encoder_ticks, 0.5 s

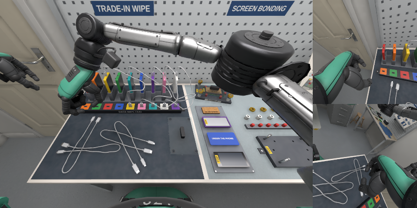R joints 99 -4 -86 72 124 -73 -59, 344 211 211, 0 1 -100, -67 75 1, 9, tips 17 29 106, 18 64 108, 6 43 75, -10 40 67, -21 39 59. L joints 111 102 -90 126 72 -74 66, 429 409 254, 16 -23 -96, -82 -57 0, 26, tips 15 -19 124, 15 -75 126, 6 -44 74, -10 -41 66, -21 -39 60. Torso joints 286. Base. Head 0 43. Camera 118 -1 489, 67 0 -74, 0 -100 0
3169,2000,1067,2873,3455,1218,1382,9,17,29,106,18,64,108,6,43,75,-10,40,67,-21,39,59,3311,3205,1027,3479,2865,1210,2795,26,15,-19,124,15,-75,126,6,-44,74,-10,-41,66,-21,-39,60,286,0,0,2048,2048,2541

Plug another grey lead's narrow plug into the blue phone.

3090,2012,1004,2896,3407,1289,1349,9,18,29,106,18,64,108,6,43,75,-10,40,66,-21,39,59,3311,3205,1026,3479,2865,1211,2796,26,15,-19,125,15,-76,125,6,-44,74,-10,-41,66,-21,-39,60,286,0,0,2048,2048,2540
